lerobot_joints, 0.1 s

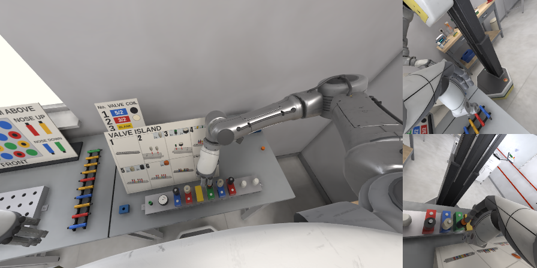R joints 60 48 -87 127 90 -61 -65, 363 -91 121, 6 -3 -100, -85 53 -7, 27, tips 15 29 134, 26 72 135, 7 72 135, -11 43 71. L joints 58 111 -98 129 130 -52 -112, 256 464 202, 0 0 -100, 36 93 0, 45, tips 14 -20 134, 26 -81 136, 6 -81 135, -11 -44 71. Torso joints 914. Base. Head -11 54. Camera 126 -11 752, 57 -11 -81, -19 -98 0
{"right_j1.pos": 59.8, "right_j2.pos": 48.0, "right_j3.pos": -87.0, "right_j4.pos": 127.3, "right_j5.pos": 90.1, "right_j6.pos": -60.6, "right_j7.pos": -64.5, "right_grip.pos": 26, "right_thumb_x.pos": 15.1, "right_thumb_y.pos": 29.1, "right_thumb_z.pos": 133.9, "right_index_x.pos": 26.0, "right_index_y.pos": 72.3, "right_index_z.pos": 135.4, "right_middle_x.pos": 7.2, "right_middle_y.pos": 72.2, "right_middle_z.pos": 134.8, "right_ring_x.pos": -11.1, "right_ring_y.pos": 43.2, "right_ring_z.pos": 71.3, "left_j1.pos": 58.1, "left_j2.pos": 111.0, "left_j3.pos": -98.3, "left_j4.pos": 128.8, "left_j5.pos": 129.7, "left_j6.pos": -51.8, "left_j7.pos": -112.0, "left_grip.pos": 43, "left_thumb_x.pos": 13.6, "left_thumb_y.pos": -20.3, "left_thumb_z.pos": 133.7, "left_index_x.pos": 25.8, "left_index_y.pos": -81.2, "left_index_z.pos": 135.7, "left_middle_x.pos": 6.4, "left_middle_y.pos": -81.5, "left_middle_z.pos": 134.8, "left_ring_x.pos": -10.6, "left_ring_y.pos": -43.5, "left_ring_z.pos": 71.2, "t1.pos": 913.7, "forward.pos": 0.0, "left.pos": 0.0, "turn_left.pos": 0.0, "pan.pos": -10.8, "tilt.pos": 54.4}

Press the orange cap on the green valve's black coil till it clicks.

{"right_j1.pos": 59.4, "right_j2.pos": 47.8, "right_j3.pos": -87.2, "right_j4.pos": 126.8, "right_j5.pos": 89.7, "right_j6.pos": -60.5, "right_j7.pos": -64.9, "right_grip.pos": 26, "right_thumb_x.pos": 14.9, "right_thumb_y.pos": 29.3, "right_thumb_z.pos": 133.9, "right_index_x.pos": 26.0, "right_index_y.pos": 71.7, "right_index_z.pos": 135.3, "right_middle_x.pos": 7.2, "right_middle_y.pos": 71.7, "right_middle_z.pos": 134.8, "right_ring_x.pos": -11.1, "right_ring_y.pos": 43.2, "right_ring_z.pos": 71.4, "left_j1.pos": 58.1, "left_j2.pos": 111.0, "left_j3.pos": -98.3, "left_j4.pos": 128.7, "left_j5.pos": 129.7, "left_j6.pos": -51.8, "left_j7.pos": -112.0, "left_grip.pos": 43, "left_thumb_x.pos": 13.2, "left_thumb_y.pos": -19.7, "left_thumb_z.pos": 133.9, "left_index_x.pos": 26.0, "left_index_y.pos": -81.6, "left_index_z.pos": 135.6, "left_middle_x.pos": 6.4, "left_middle_y.pos": -82.2, "left_middle_z.pos": 134.7, "left_ring_x.pos": -10.5, "left_ring_y.pos": -43.5, "left_ring_z.pos": 71.3, "t1.pos": 913.7, "forward.pos": 0.0, "left.pos": 0.0, "turn_left.pos": 0.0, "pan.pos": -10.7, "tilt.pos": 54.3}
